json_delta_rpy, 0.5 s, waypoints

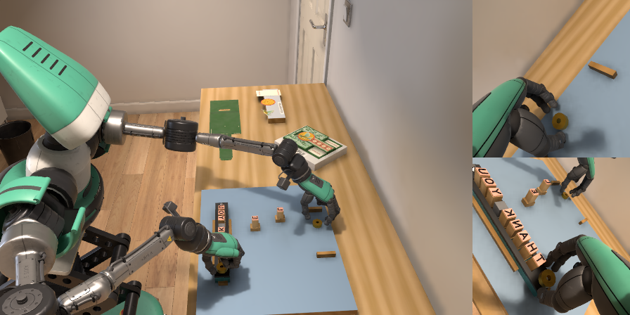R 479 -187 62, -1 1 -100, 89 45 0, 33, tips 15 22 125, 24 71 126, 7 71 126, -10 40 66, -22 39 60. L 753 -15 49, 0 0 -100, -94 34 0, 39, tips 15 -20 124, 24 -74 125, 6 -74 125, -10 -40 66, -21 -39 60. Base. Camera 511 -934 899, 2 83 -56, 100 -4 -3

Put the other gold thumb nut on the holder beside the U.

{"right": {"position": {"x": 0.0, "y": 0.0, "z": 0.5}, "thumb": {"thumb_x": 0.0, "thumb_y": 0.1, "thumb_z": 0.0}, "index": {"index_x": 0.0, "index_y": 0.1, "index_z": 0.0}, "middle": {"middle_x": 0.0, "middle_y": 0.1, "middle_z": 0.0}, "little": {"little_x": 0.2, "little_y": 0.0, "little_z": 0.1}}, "left": {"position": {"x": 0.4, "y": -0.2, "z": -17.2}, "rotation": {"roll": -0.1, "pitch": -0.1, "yaw": 0.0}, "grip": 0.37, "thumb": {"thumb_x": -0.1, "thumb_y": -2.8, "thumb_z": 0.0}, "index": {"index_x": -0.1, "index_y": 2.3, "index_z": -0.1}, "middle": {"middle_x": 0.0, "middle_y": 3.1, "middle_z": -0.1}, "ring": {"ring_x": 0.1, "ring_y": -0.1, "ring_z": 0.5}, "little": {"little_x": 0.1, "little_y": 0.0, "little_z": 0.6}}, "base": {"forward": 0.1, "left": 0.0, "turn_left": 0.0}}
